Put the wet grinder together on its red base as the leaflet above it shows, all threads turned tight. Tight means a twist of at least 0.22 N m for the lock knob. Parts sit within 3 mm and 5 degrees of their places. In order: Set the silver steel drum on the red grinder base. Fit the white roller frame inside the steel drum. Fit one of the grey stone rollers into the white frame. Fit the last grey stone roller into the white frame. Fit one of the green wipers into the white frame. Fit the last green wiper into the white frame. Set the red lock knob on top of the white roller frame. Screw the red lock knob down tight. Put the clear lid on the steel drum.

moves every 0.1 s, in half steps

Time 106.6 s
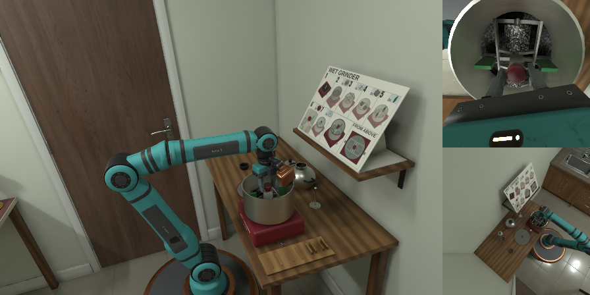C527 R526684499500600500582500557047

R498498501500368500500
R497498500500368500500
R497498500500368500500
R497498500502368499500
R500498500502368499500
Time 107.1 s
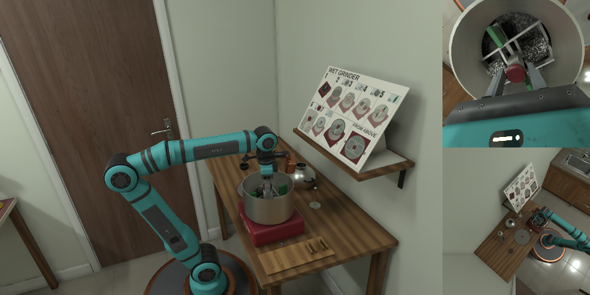C527 R526684499500600500498500600047

R500498500500396500500
R500498500500438500484
hold
hold
hold
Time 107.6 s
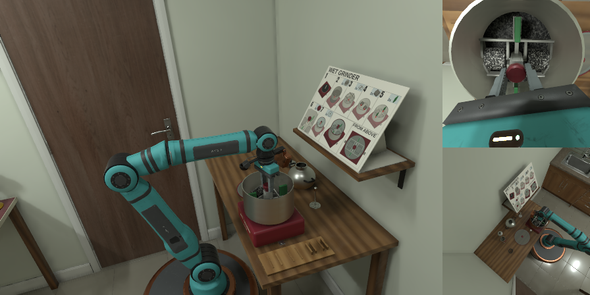C527 R526684499500600500453500588037

hold
R498500501500526500500
R498500501500566500500
R498500501500604500500
R498500501500622500500
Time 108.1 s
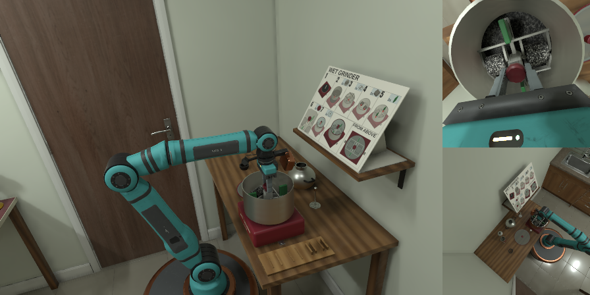C527 R526684499500600500490500600037

R498500501500626500500
R498500501500628500500
R498500501500628500500
R497500500502628499500
R497500500502626499500
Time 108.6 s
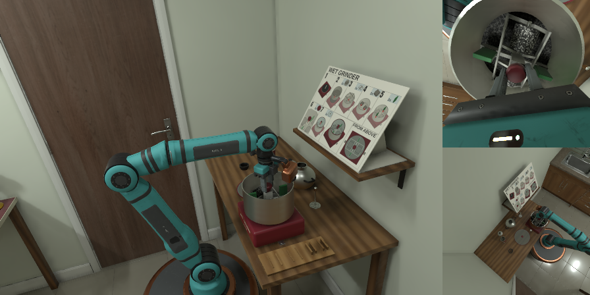C527 R526684499500600500575500566037

R497500500500626500500
R497500500500626500500
R497500500500628500500
R497500500500628500500
R497500500500628500500
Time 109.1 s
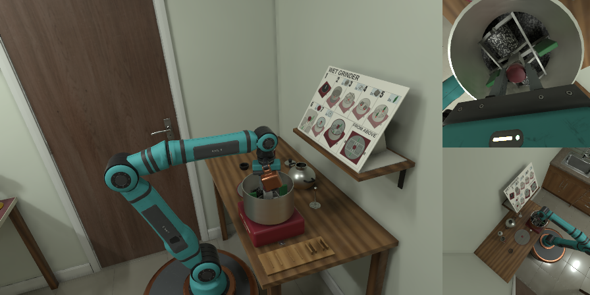C527 R526684499500600500598500478037

R497500500500600500500
R497500500500560500500
hold
hold
hold
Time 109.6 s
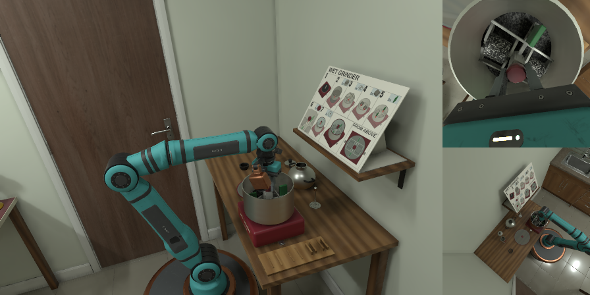C527 R526684499500600500584500446037

R497500500500504500513
hold
hold
R498482501
R498458501
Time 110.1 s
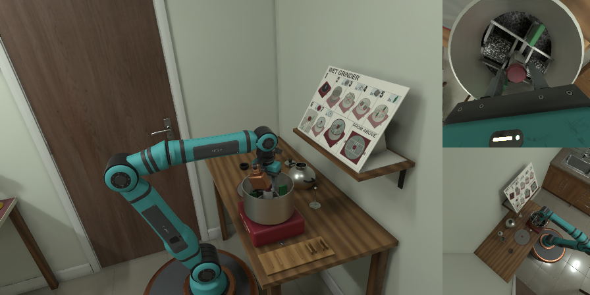C527 R526683499500600500583500445050

R498428514500498500500
R498410532500494500500
R498422565499488498500
R497454596499484498500
R495490623499480498503
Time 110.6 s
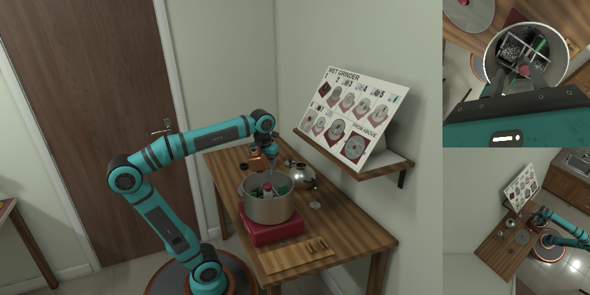C527 R526669511501600499587499450051

R495516639500478500500
R493534643500478500500
R492550641500480500500
R488564637500482500500
R487578630500484500500
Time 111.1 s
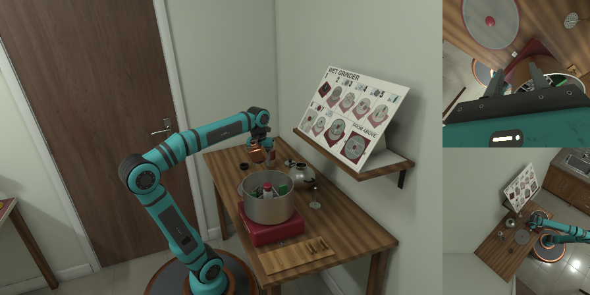C527 R525678540501600498593498464053

R486590621501486502500
R485598614501488502500
R483608605501490502500
R481614596503492500500
R483620582504494502500
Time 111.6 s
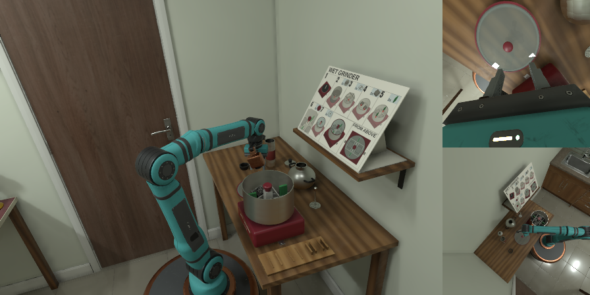C527 R522700563501600498596498471053

R485616565
R487604546504496502500
R490580526
R491550512
R495524504
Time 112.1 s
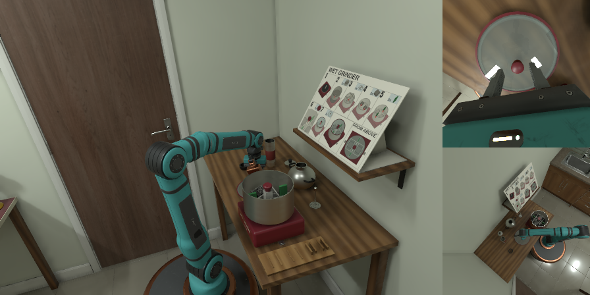C527 R520718571500600499596500473053

hold
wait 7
R499496498
hold
hold
hold
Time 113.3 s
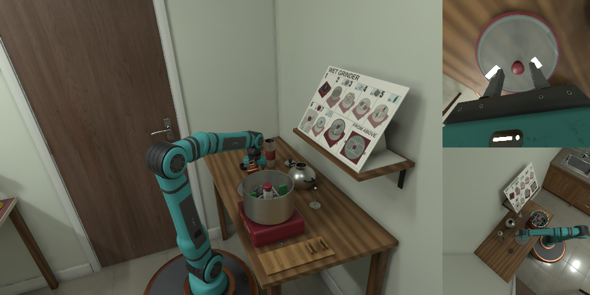C527 R520719571500600500596500473053

R497514492
R497530487
R496546482
R496548485
R496542488
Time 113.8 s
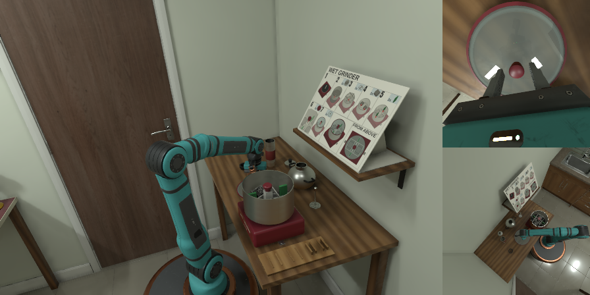C527 R520726569500600500596500473053

R495530491
R498516494
R498506497
R499500498
R499498498502500499460
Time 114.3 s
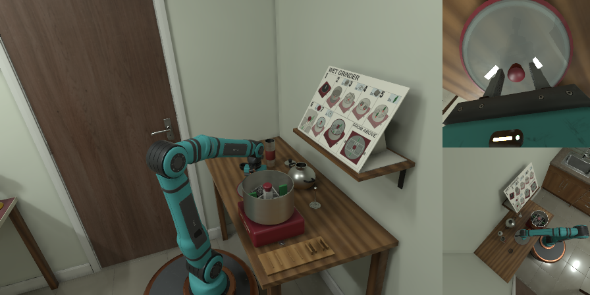C527 R520730568500600500596500473049

R499498498502500499460
R499496498502500499462
R497498500500500500500
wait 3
R499474498
R499446496
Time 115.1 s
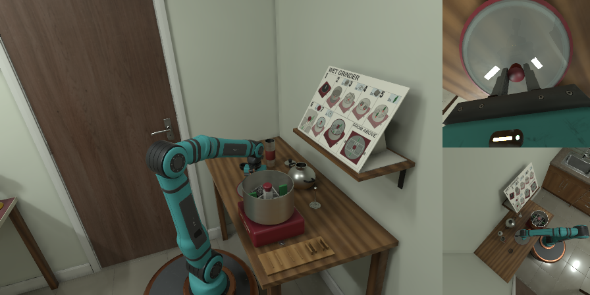C527 R520729568500600500596500473031

R499408493499500498500
R500382490497498500500
R499364488494498499500
R500356484494498499500
R500354480493498498500
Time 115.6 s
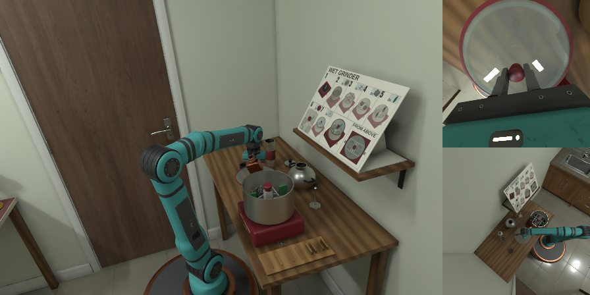C527 R520706566500600497597499474031

R502354473493498498500
R502358463492498499500
R503366449
R506384424
R508406400497500500500
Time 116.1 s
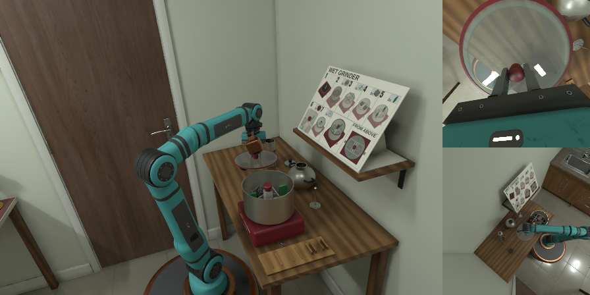C527 R521676558501600493597497475031

R509436376500500500500
R510462365502500499500
R511482359504500499500
R511494356504502499500
R512500360504502499500
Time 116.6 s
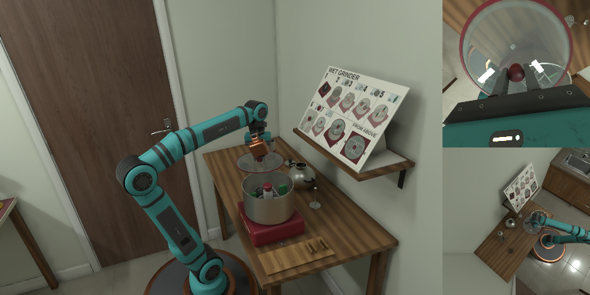C527 R523668530501600496597498475031

R512504366504504499500
R509504376504502499500
R509506386503502500500
R508504407503502500500
R505504432
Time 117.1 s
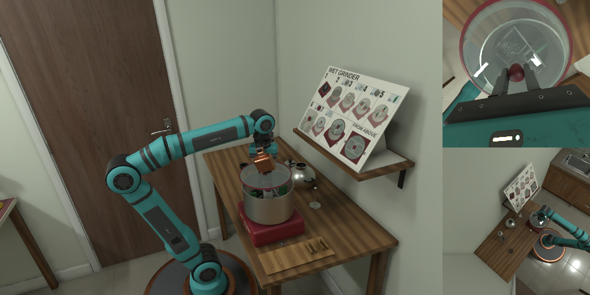C527 R525668504500600500596500474031

R503502462
hold
hold
R500500500
hold
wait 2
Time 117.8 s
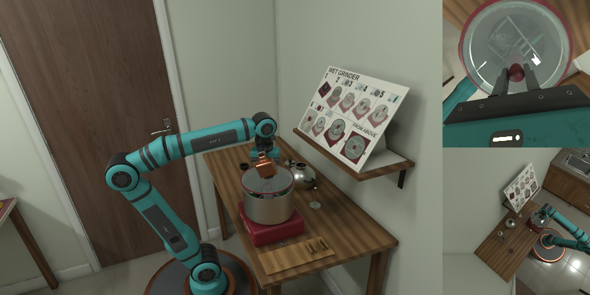C527 R526669499500600500596500473031

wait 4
R498498501
hold
hold
R498508501
R498520501
R498526501
R498524501
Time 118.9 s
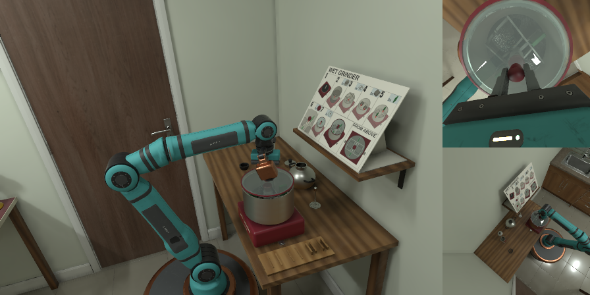C527 R526673499500600500596500473031

R501516502
R503512500
R501506502
R500504503
R498502504
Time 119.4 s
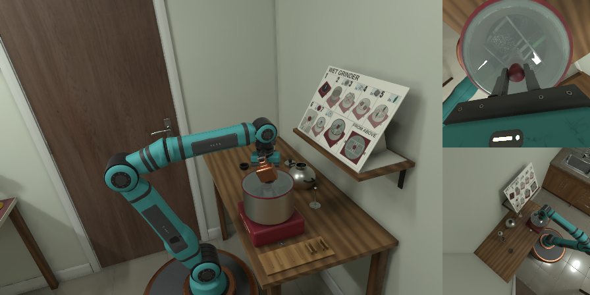C527 R526675499501600500596499473031

R495502504
R494502502
R494502499
R496500498
R498500497
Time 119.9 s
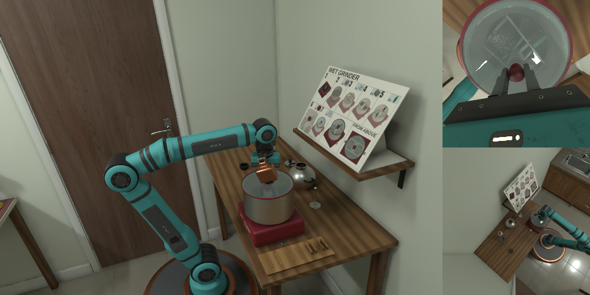C527 R526676499500600500596500473031

R499500496
R500500497
R502500499500500500500
R501500502
hold
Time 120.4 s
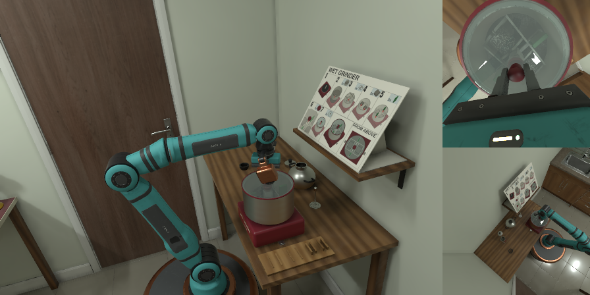C527 R526676499500600500596500473031

R498502501
hold
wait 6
R498502501500500500521
hold
hold
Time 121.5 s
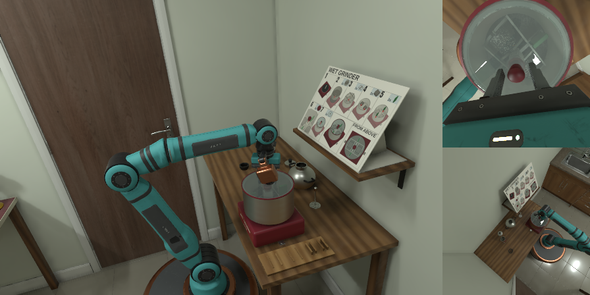C527 R526676499500600500596500473052

hold
R497486500
R497466500
R492440499
R483416498
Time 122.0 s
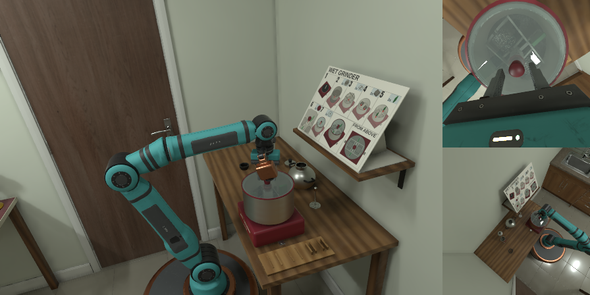C527 R526670499500600500596500473052

R465400494
R441396490
R428404486500500500508
R426418487
R439436490
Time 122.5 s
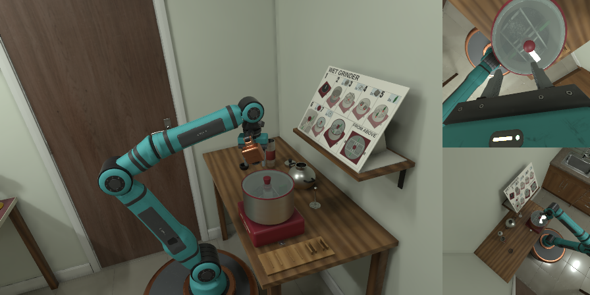C527 R514650497500600500596500473060

R454454493
R472472497
hold
hold
hold
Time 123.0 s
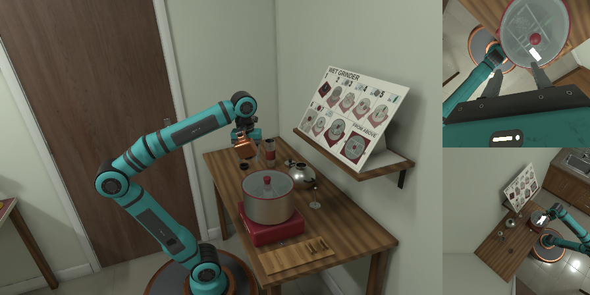C527 R509646496500600500596500473060

hold
hold
hold
hold
hold
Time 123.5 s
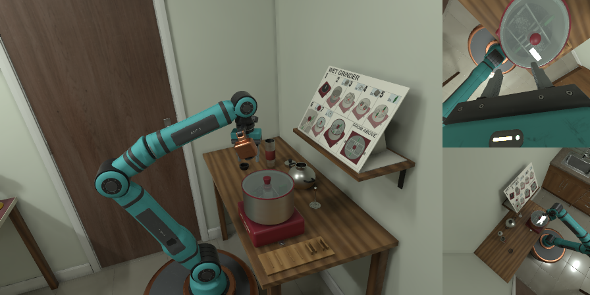C527 R509646496500600500596500473060

done
